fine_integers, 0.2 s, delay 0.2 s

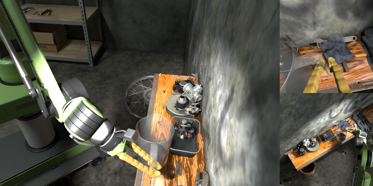R 228 -795 120, 51 -49 -71, -71 -70 -2, 6. Camera -10 -1048 691, 46 62 -63, 81 -59 0
22822,-79487,11985,24617,-10394,10303,563

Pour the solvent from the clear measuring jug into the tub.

23901,-80185,15868,23050,-9879,7797,0
